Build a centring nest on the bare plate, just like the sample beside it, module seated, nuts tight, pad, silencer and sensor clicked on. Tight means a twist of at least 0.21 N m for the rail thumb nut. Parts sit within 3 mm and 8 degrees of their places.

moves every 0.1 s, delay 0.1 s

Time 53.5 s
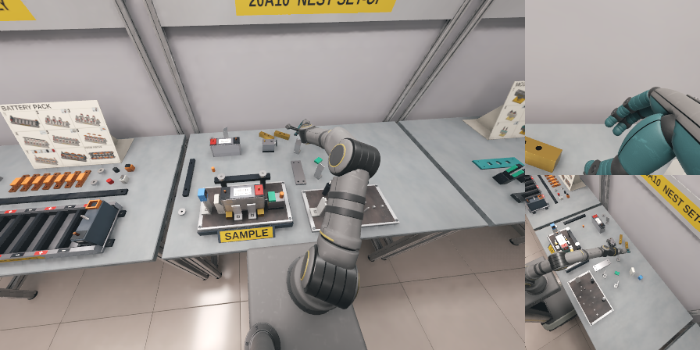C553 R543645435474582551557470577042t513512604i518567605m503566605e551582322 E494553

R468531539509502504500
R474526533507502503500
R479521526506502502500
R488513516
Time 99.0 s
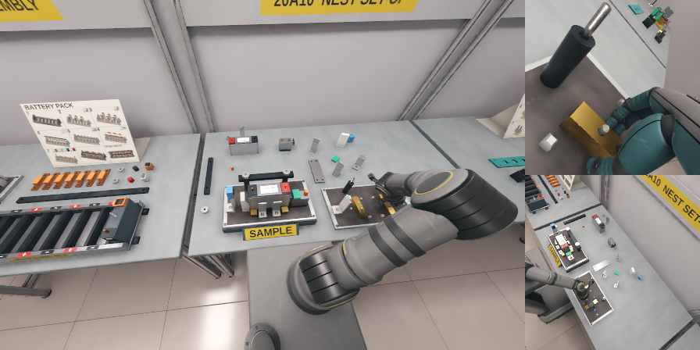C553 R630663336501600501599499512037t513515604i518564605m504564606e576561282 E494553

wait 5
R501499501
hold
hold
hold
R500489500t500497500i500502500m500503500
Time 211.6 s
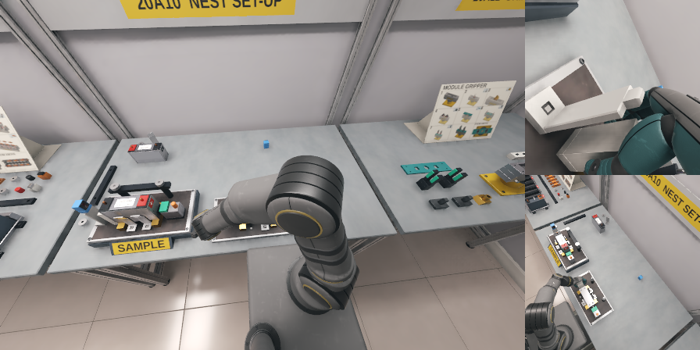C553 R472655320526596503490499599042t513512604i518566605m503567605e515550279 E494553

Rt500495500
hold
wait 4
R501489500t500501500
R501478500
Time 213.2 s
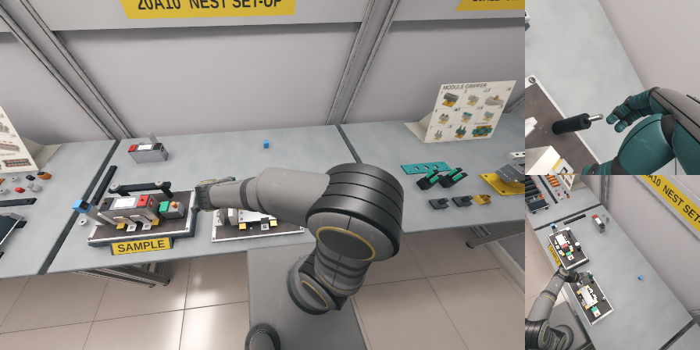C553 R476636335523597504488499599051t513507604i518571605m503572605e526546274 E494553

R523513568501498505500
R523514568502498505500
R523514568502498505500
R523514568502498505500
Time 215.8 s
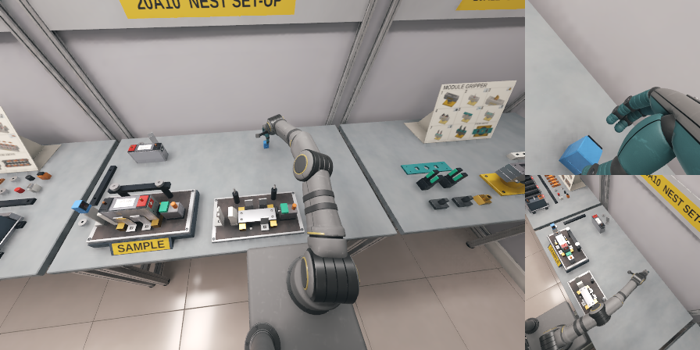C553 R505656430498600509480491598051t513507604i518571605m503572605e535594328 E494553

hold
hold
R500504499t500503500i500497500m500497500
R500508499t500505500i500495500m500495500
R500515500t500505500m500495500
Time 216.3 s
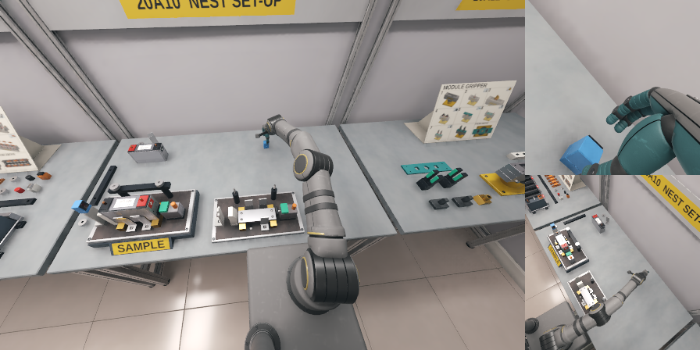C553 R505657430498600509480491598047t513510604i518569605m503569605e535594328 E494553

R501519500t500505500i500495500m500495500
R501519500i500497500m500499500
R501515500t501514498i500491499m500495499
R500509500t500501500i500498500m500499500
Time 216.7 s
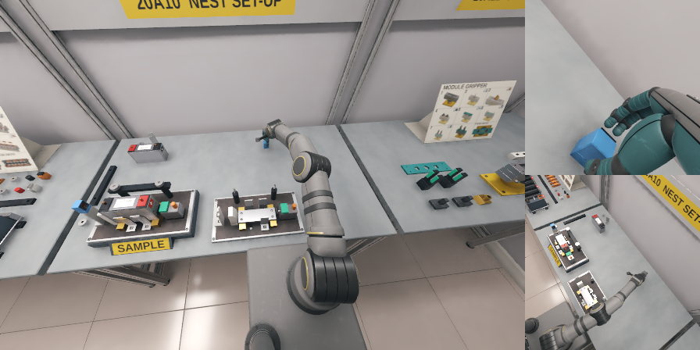C553 R505663430498600508480491598036t513516604i518563605m503565605e535597328 E494553

R500504500i500501500m500499500
hold
hold
hold
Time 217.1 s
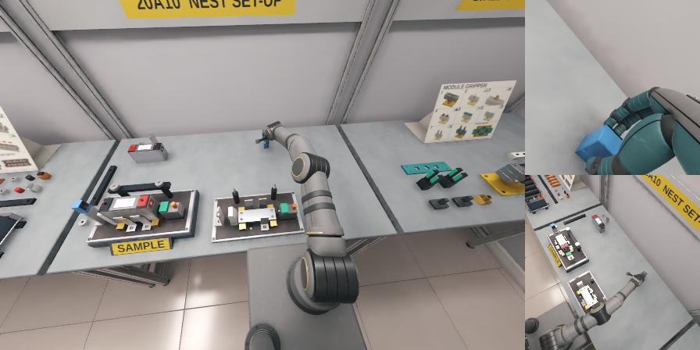C553 R505664430498600509480491598036t513515604i518564605m503564605e535598329 E494553

Rt500503500i500497500m500497500
Rt500505500i500495500m500495500
Ri500495500
Rt500504500i500495500m500495500
Rt500504500i500495500m500495500
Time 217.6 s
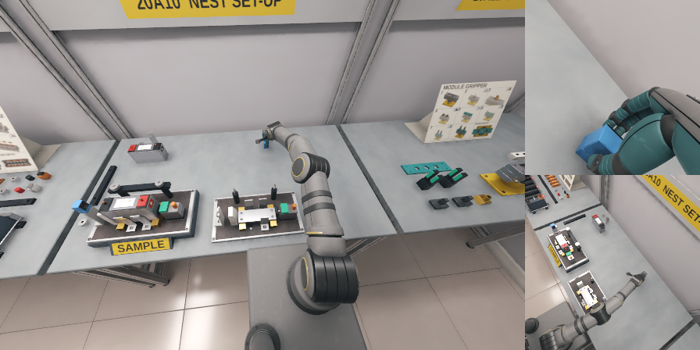C553 R505664430498600509480491598027t513519604i518559605m503559605e535598329 E494553

Rt500504500i500495500m500495500
Rt500504500i500495500m500495500
Rt500501500i500499500m500499500
Rt501512497i499493498m500497499
Rt502524491i499486494m500493496
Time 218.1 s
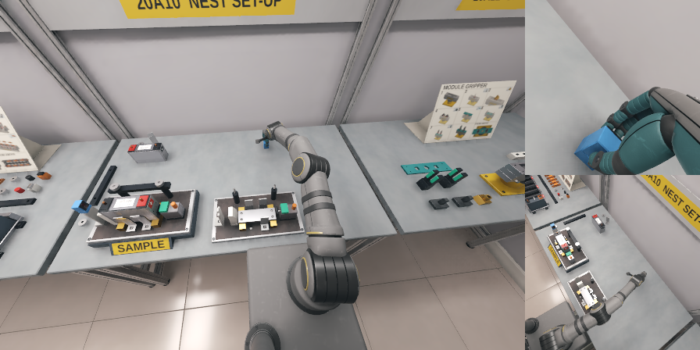C553 R505664430498600509480491598022t513521605i518555606m503555606e535598329 E494553

R500498499t503532486i499480492m500490495
R499490495500501501500t503530487
R496481489500504501500t503530487i499479492m501489496
R490477476500510500500e492455486
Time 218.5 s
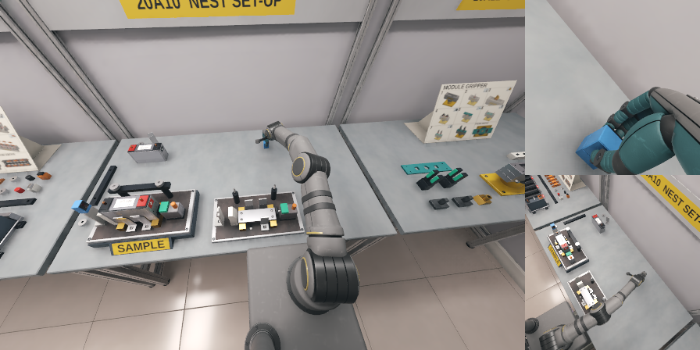C553 R504663429498600509481491598018t513524604i517554605m503555605e535594328 E494553

R485476462500516500500e478442476
R482477451499521500500
R481477444499524500500
R481476442500525500500
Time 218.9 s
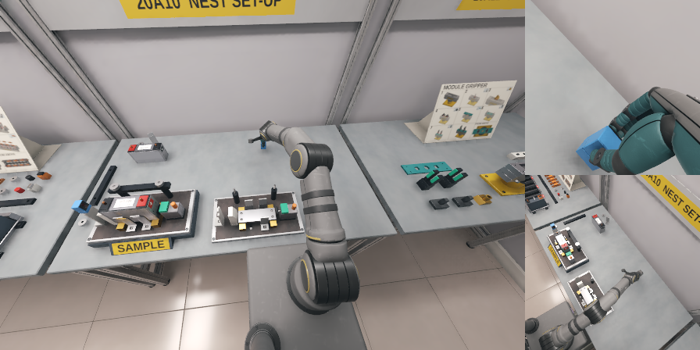C553 R499656417499600509498491600018t514524604i513554605m503553605e526575319 E494553

R480476441500526500500
R479476441500526500500
R479477440499526499500t501530486i503479491m501491496
R478478440499526499500
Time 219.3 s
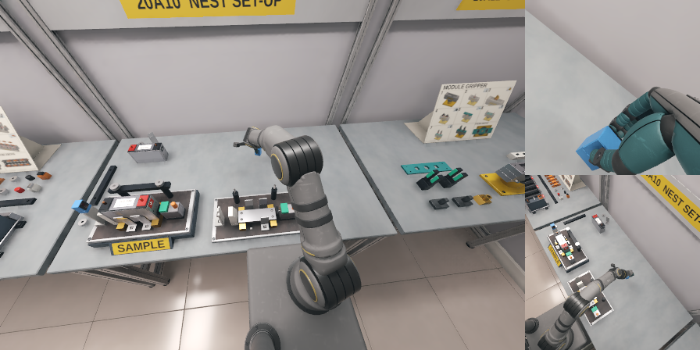C553 R493648398501600509526491596017t514524604i513554605m503553605e515563304 E494553

R478478440499526499500
R477478440499526499500
R477478440499526500500
R477478440499526500500t500530487i504479491
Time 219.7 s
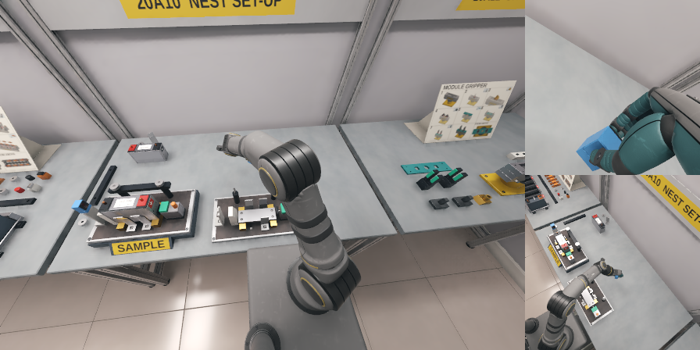C553 R485641378504600508553491584017t513524604i513554605m503553604e511558294 E494553

R477478440499526499500
R477478440499526499500
R477479440499526499500i499481492m500489496
R477483440499526500500t505530487i498482493
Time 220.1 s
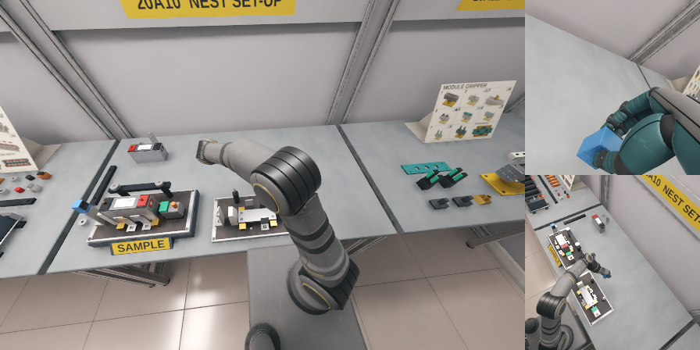C553 R478634359506600507575491565018t508524604i519553605m504555605e509555287 E494553

R477487440498525500500
R477491440498525500500
R477493440498525499500
R478495442498525499500t508530487m500487495
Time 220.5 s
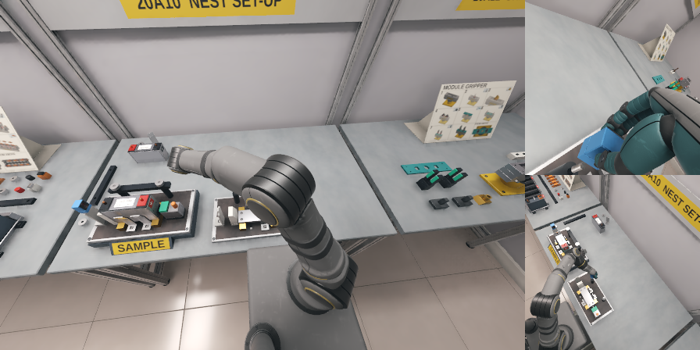C553 R471629339507600505591492541018t508524604i518553605m504556605e505556283 E494553

R480497446499523499500
R483500455499519500500
R487503465499515500500
R492503478
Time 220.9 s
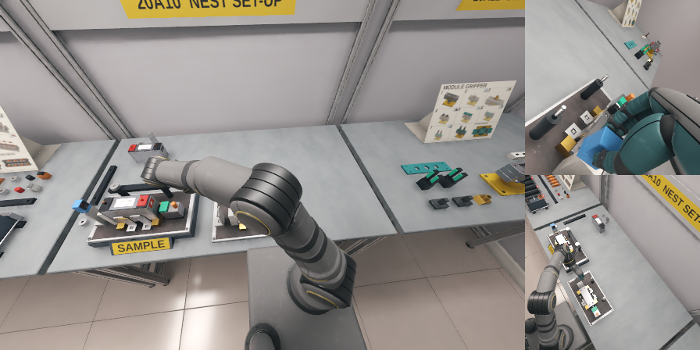C553 R464629323508600503598492517018t510524604i518553605m504555605e501558281 E494553

R496502489499505500500
R499500496499502500500
hold
Rt507530487i499481492
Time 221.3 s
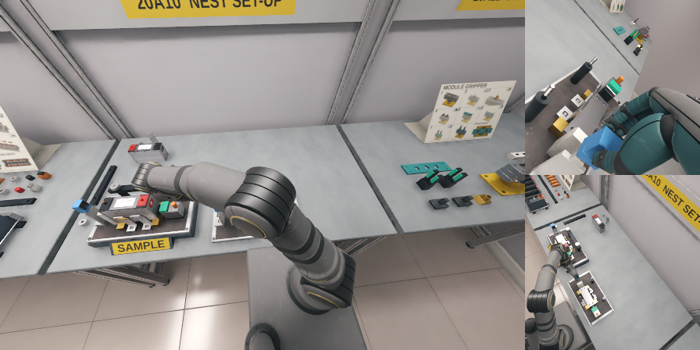C553 R463629318508600501599492511018t511524604i518553605m504555605e500558281 E494553

hold
hold
Ri501480492m500490496
R501500502
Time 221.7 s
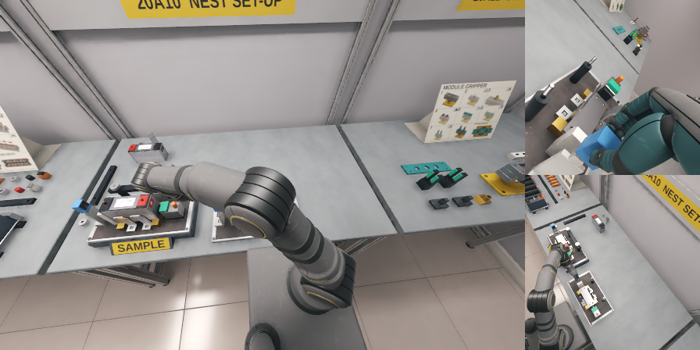C553 R463629318508600501599492511018t514523604i516554605m503553605e500558281 E494553

hold
Rt502531486i497482493m500491496
hold
hold
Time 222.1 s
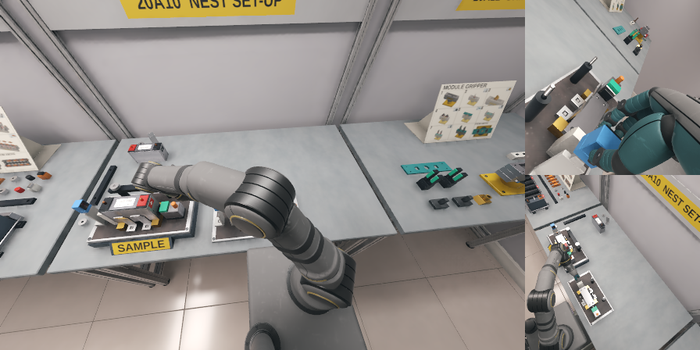C553 R463629319508600501599492511018t514523604i521553605m503554605e500559281 E494553

R500501500499502501500
R498503499498503501500
R498507500498503501500
R499509500
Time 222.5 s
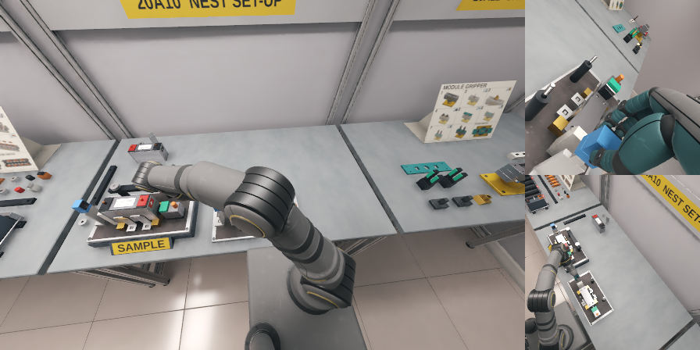C553 R462630318508600500599492509018t513523604i521553605m503554605e499559282 E494553

R501509500
R501508500
R501508500
R501508501
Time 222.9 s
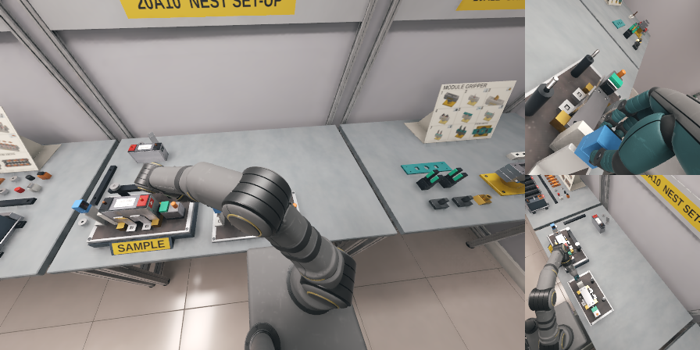C553 R462633318507600499599493508018t513523604i521553605m503554605e499560282 E494553

hold
hold
hold
hold
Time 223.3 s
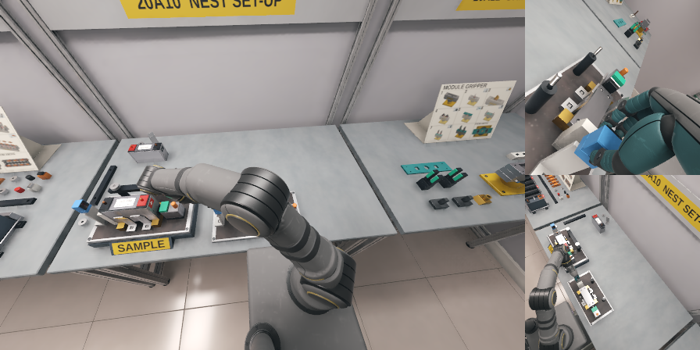C553 R462635318507600499599493508018t513523604i521553605m503554605e498560283 E494553

R501501500500501501500t504531486i496481492m501489495
R501502501
R501504501
R501505501
R501507500
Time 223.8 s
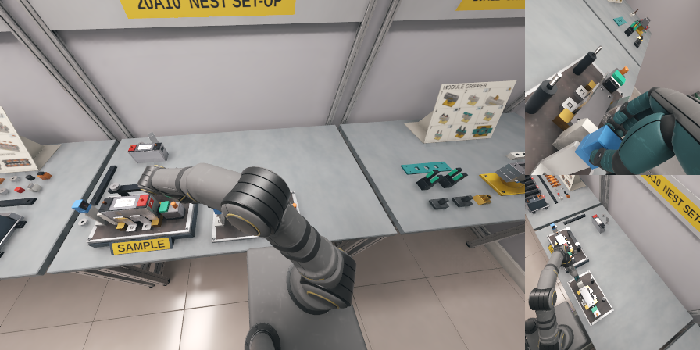C553 R462635318507600499600494508018t513523604i517554605m504554605e498560283 E494553

R501509500
R501509500500500500500
R501509500
hold
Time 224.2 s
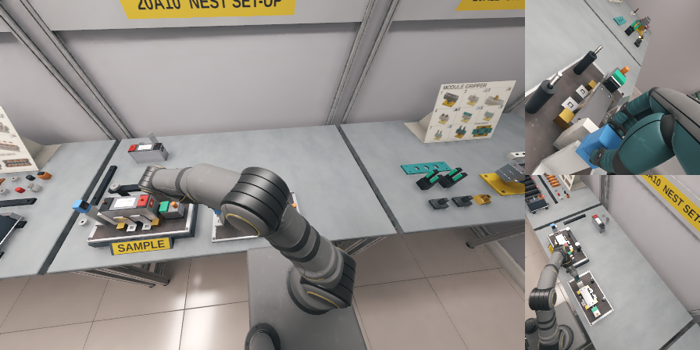C553 R462636319506600500600494507018t514524604i517554605m504554605e498560283 E494553

hold
R500505501
R500502501
R500498500
R501494500
R501494500
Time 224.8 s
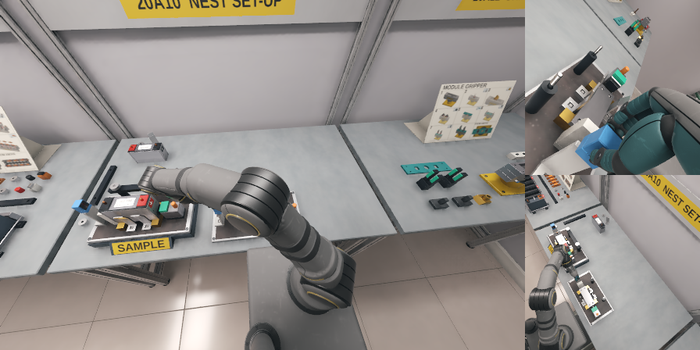C553 R462635318506600500600494508018t514524604i517554605m504554605e498560282 E494553

hold
hold
hold
hold
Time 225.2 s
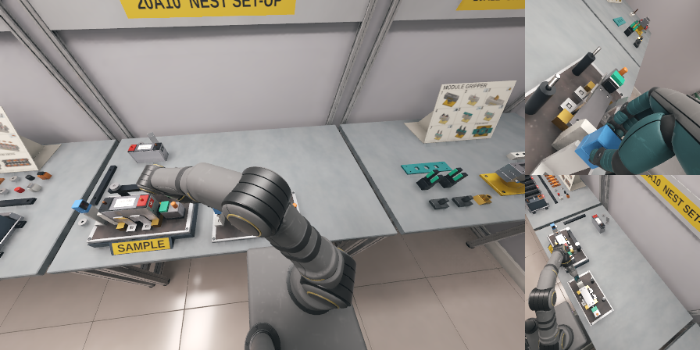C553 R462634318507600499600494508018t514524604i517554605m504554605e499560282 E494553

R501502501500497500500
R500505501500494501500
hold
Rt502530487m500490496
R501501500
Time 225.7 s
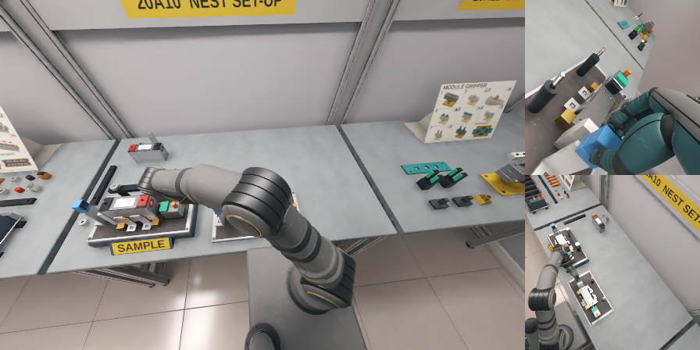C553 R462635318506600500599494512018t514524604i517554605m504554605e499560282 E494553

R501501500500499500500
hold
hold
R501501501500500500500t501516495i500489497m500495498
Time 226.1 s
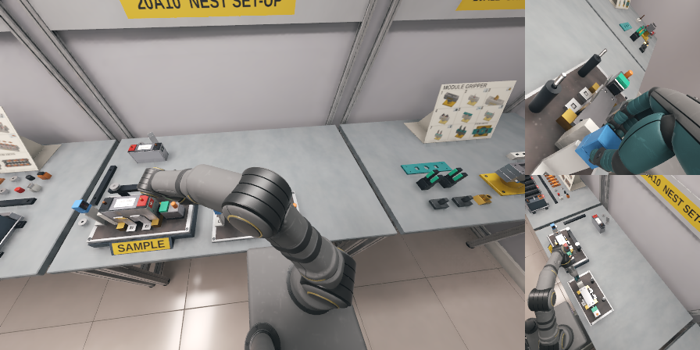C553 R462635318506600500599494513018t514524604i517554605m503554605e499560282 E494553

Rt499500500i500499500m500499500
Rt500499500i500501500m500501500
Rt500499500i500502500m500502500
Rt500499500i500502500m500502500
Rt500498500i500502500m500503500
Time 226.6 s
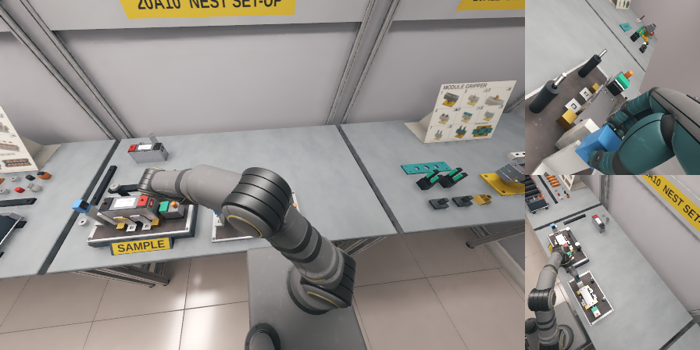C553 R462635318506600500599494513022t514521604i517557606m503556605e499560282 E494553

Rt500491500i500508500m500508500
Rt499492500
Rt499495500
hold
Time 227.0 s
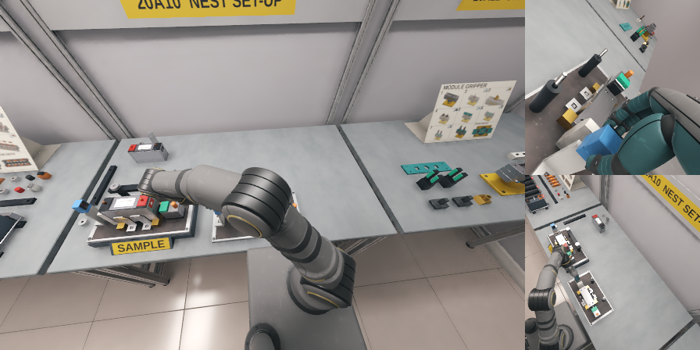C553 R462636318506600500599494513036t513514604i517564606m503563605e499560282 E494553

Ri501500500
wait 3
R501491500t500501500
R501482500
R501469500
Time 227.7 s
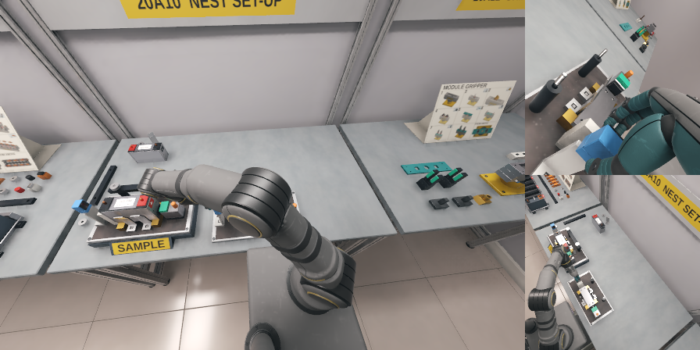C553 R462634318506600500599494513038t513514604i518564606m503564605e500559281 E494553

R501461501
R501461501
R501467501
R501479500
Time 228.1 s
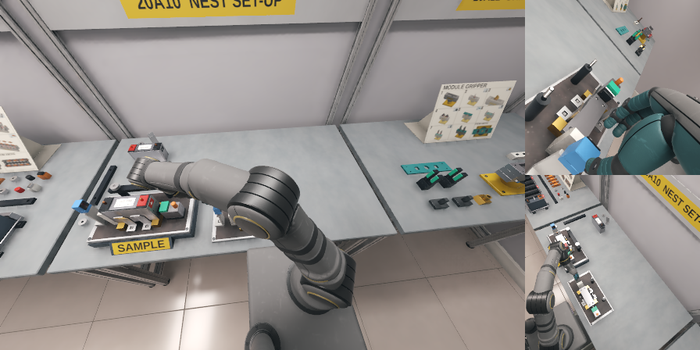C553 R462623318506600500599494513037t513515604i518564606m503564605e502557280 E494553

hold
hold
R502499501
hold
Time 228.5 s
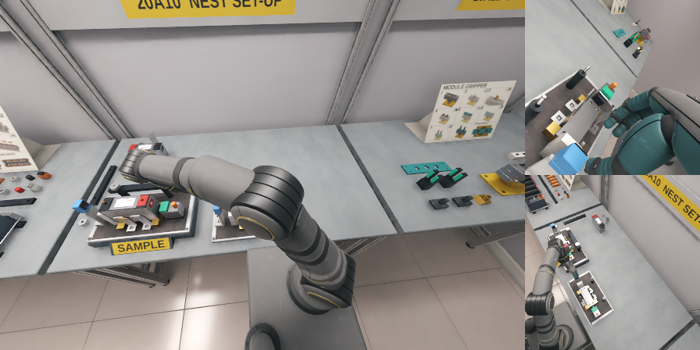C553 R462619318506600500599494513037t513515604i518564606m503564605e503556280 E494553

hold
hold
hold
B500504500
B500511500
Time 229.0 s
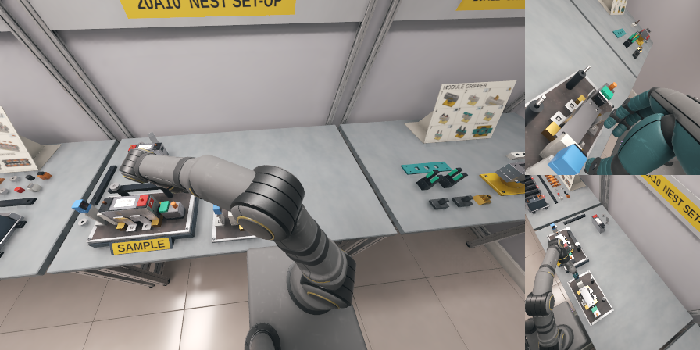C553 R462619318506600500599494513037t513515604i518564606m503564605e502556280 E494553

B500519501
B500527501
B500535501
B500542501
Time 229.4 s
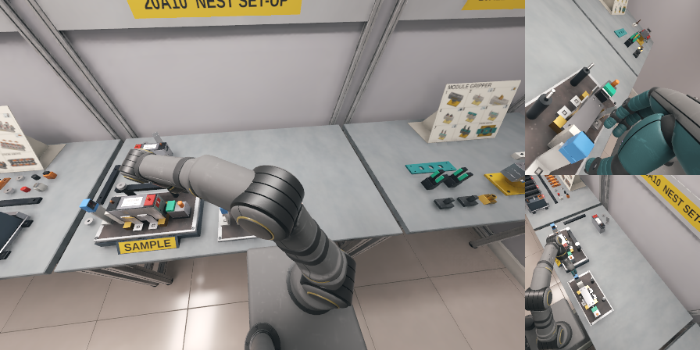C553 R462619318506600500599494513037t513515604i518564606m503564605e500556280 E494553

B500548501
B499553502
B499558502
B500563502
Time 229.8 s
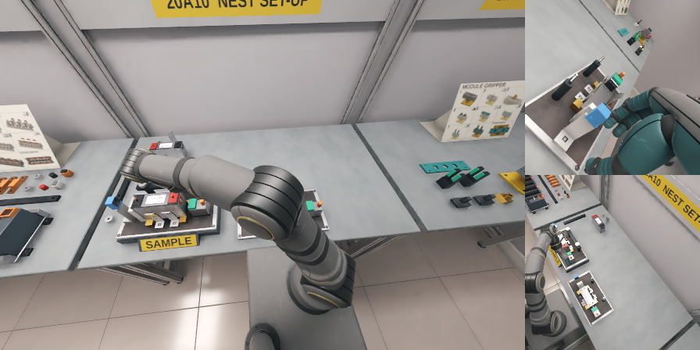C553 R462619318506600500599494513037t513515604i518564606m503564605e499556279 E494553

B500567502
B499570502
B499572502
B500572502
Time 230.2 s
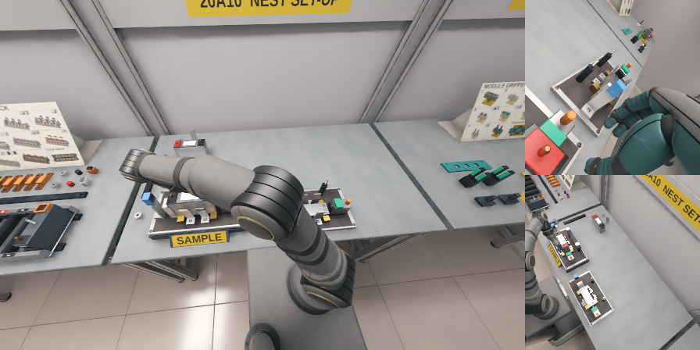C553 R462619318506600500599494513037t513515604i518564606m503564605e499556279 E494553

B500572502
B500571502
B499569502
B499566502
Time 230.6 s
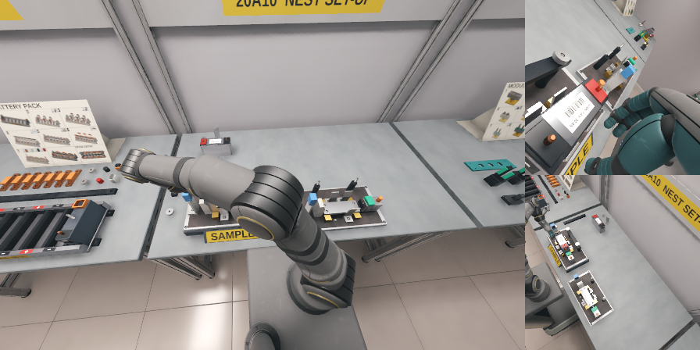C553 R462619318506600500599494513037t513515604i518564606m503564605e499556279 E494553

B500563501
B500558501
B500553502
B500547502
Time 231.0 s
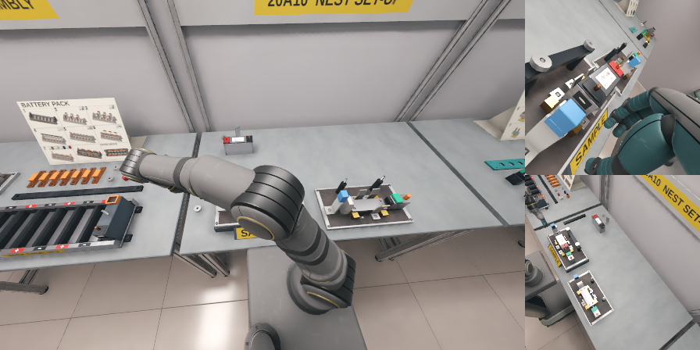C553 R462619318506600500599494513037t513515604i518564606m503564605e501556279 E494553

B500541501
B500533501
B500526501
B500518500
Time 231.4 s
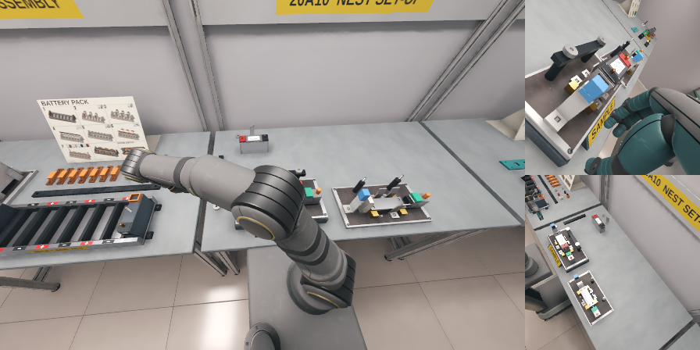C553 R462619318506600500599494513037t513515604i518564606m503564605e503556280 E494553

B499510500
hold
hold
hold
